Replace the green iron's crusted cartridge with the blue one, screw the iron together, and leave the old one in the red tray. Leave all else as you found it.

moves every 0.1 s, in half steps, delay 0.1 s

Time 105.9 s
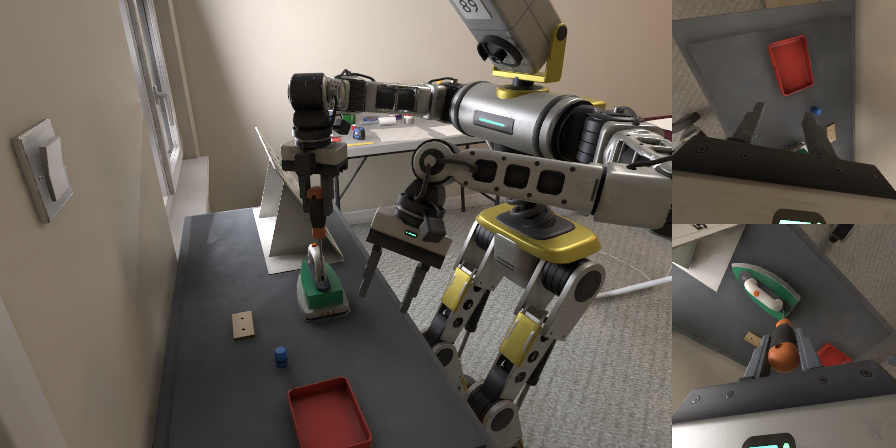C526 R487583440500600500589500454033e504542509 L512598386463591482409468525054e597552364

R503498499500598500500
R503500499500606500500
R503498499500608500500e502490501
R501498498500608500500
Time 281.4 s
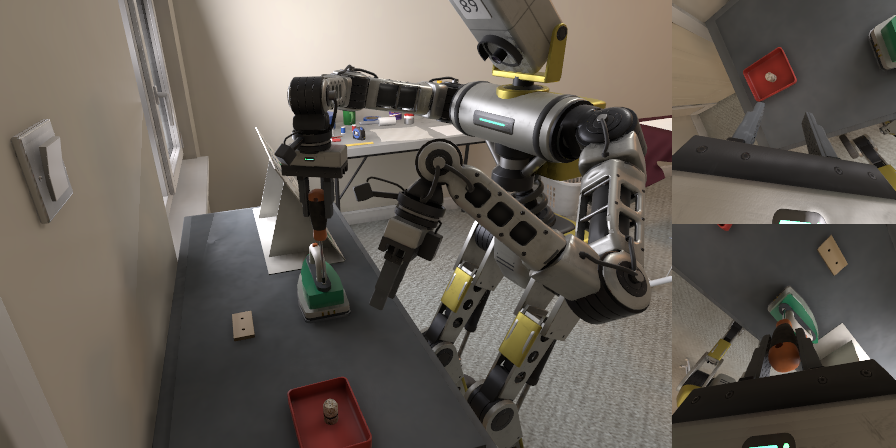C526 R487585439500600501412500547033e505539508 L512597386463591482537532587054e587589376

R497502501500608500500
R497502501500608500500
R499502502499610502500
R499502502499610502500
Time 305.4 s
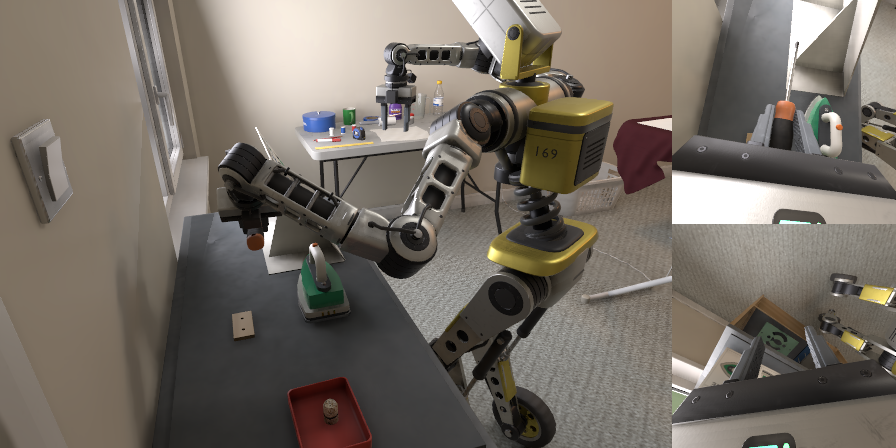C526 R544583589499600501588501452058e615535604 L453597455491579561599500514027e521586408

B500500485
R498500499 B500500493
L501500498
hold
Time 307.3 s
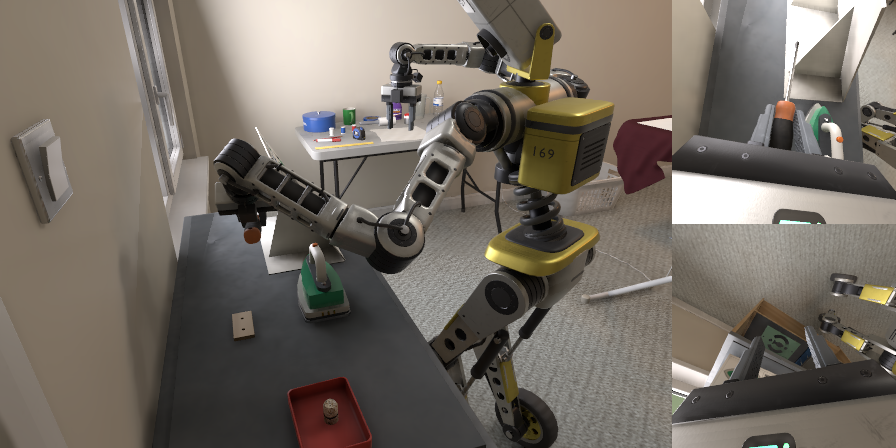C526 R547583590500600501586501450058e618535603 L452597458493579561599500511027e519586410

E552495
hold
hold
hold
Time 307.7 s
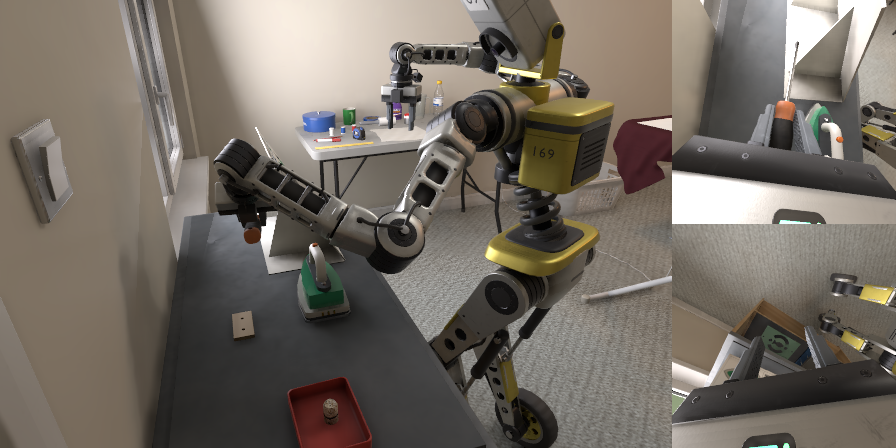C526 R547583590500600501586501450058e618535603 L452597458493579561599500511027e519586410

hold
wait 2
L483512516
L466526534501502498500
L455536552
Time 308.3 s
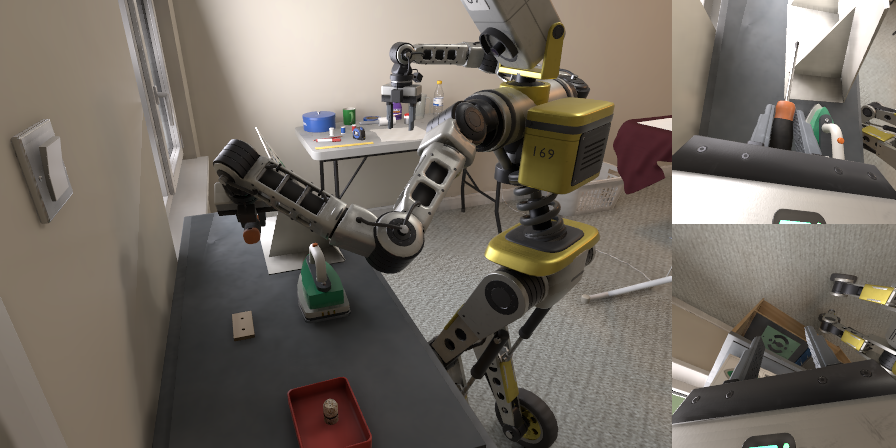C526 R547583590500600501586501450058e618535603 L450599461494579561599500511027e516585411

L449542563
L450544569500500500500
L453546574
L459544572e458464526
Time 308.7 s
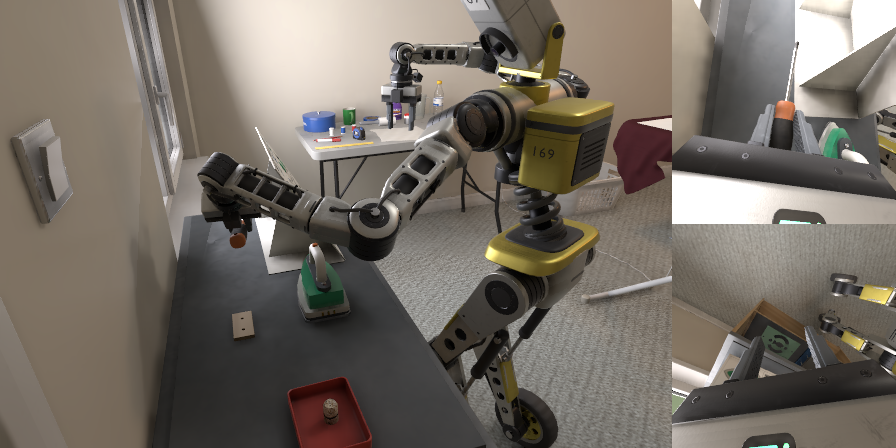C526 R547583590500600501586501450058e618535603 L439608475496579561600498509027e506579417

L465540567e460462526
L469536560502498501500e463466529
L473534553501496502500
L474530549
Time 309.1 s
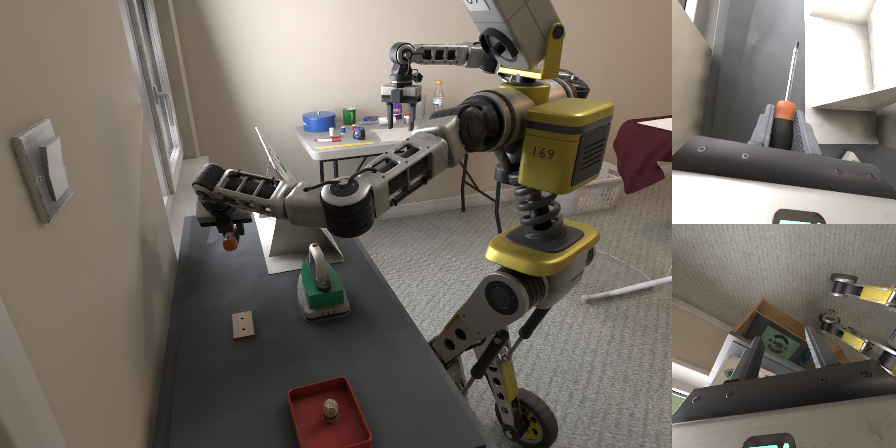C526 R547583590500600501586501450058e618535603 L432617489495579561599498510027e498572423

L475536553e481546553
L471546567502498501500e482566572
L473554574500496500500
L477554566
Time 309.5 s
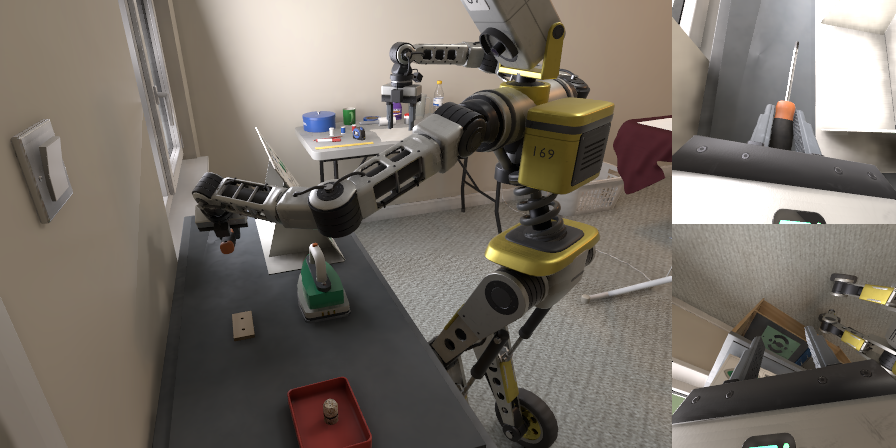C526 R547583590500600501586501450058e618535603 L426626502494579561599499512027e494583438

L485550546499498502500
L494544521
L499534504
L500522500
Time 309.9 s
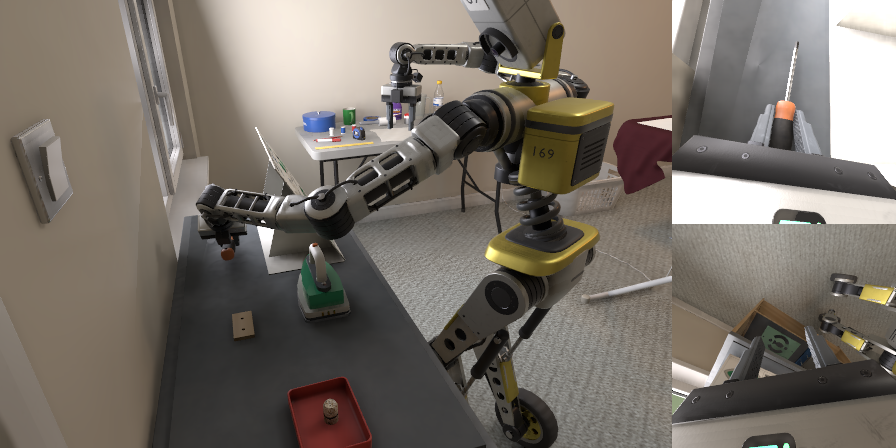C526 R547583590500600501586501450058e618535603 L423637510492579561599500513027e493588446

L500510500
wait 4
L501504498
hold
hold
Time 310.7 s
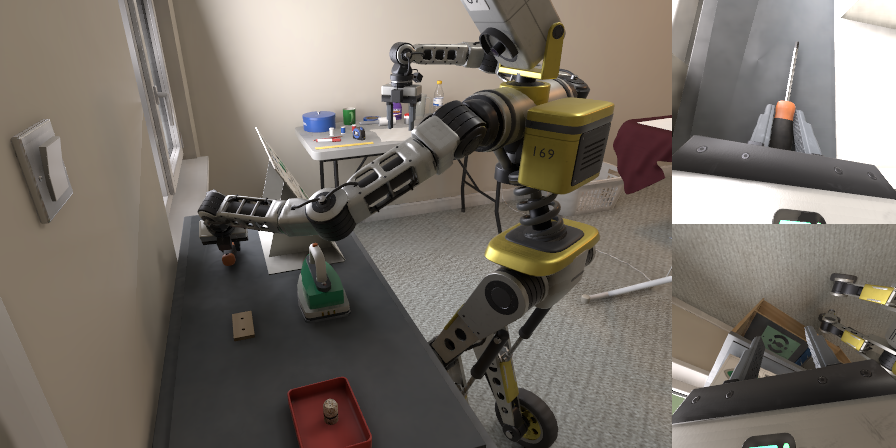C526 R547583590500600501586501450058e618535603 L423639510492579561599500513027e493588446

L501504498500500500525
hold
hold
hold
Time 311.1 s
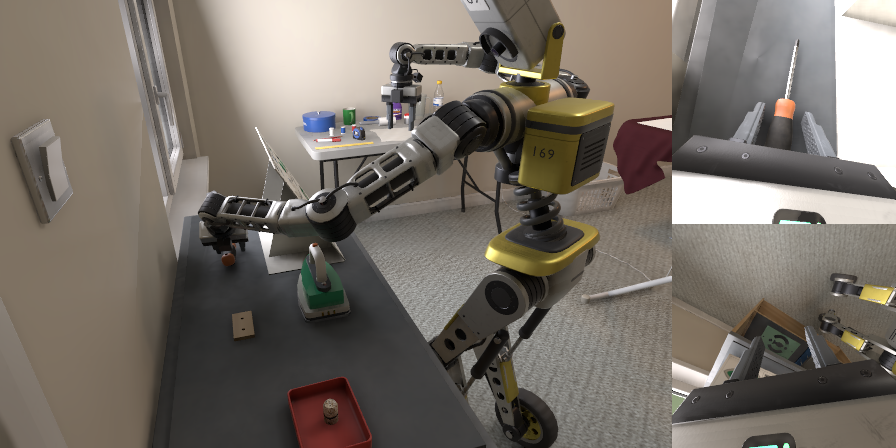C526 R547583590500600501586501450058e618535603 L423639509492579561599500513052e493589446

hold
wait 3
L501498502
hold
hold
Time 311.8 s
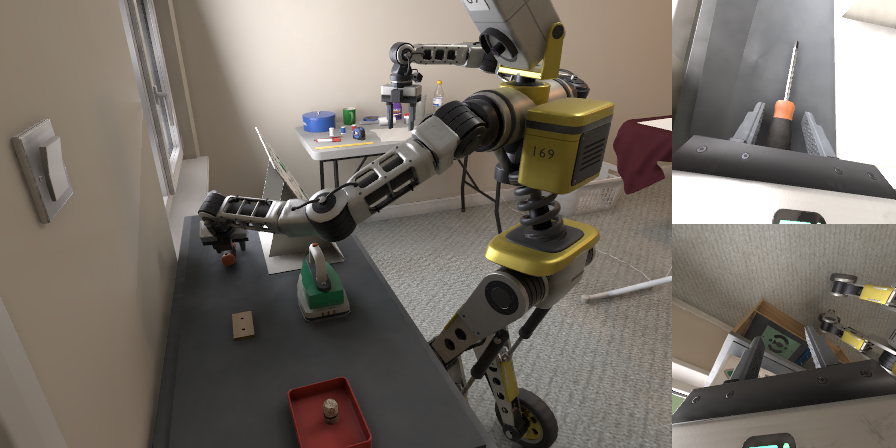C526 R547583590500600501586501450058e618535603 L424639510492579561599500513052e493589446

hold
L501476482
L504452462
L513434445502498501500
L518428441504494499500
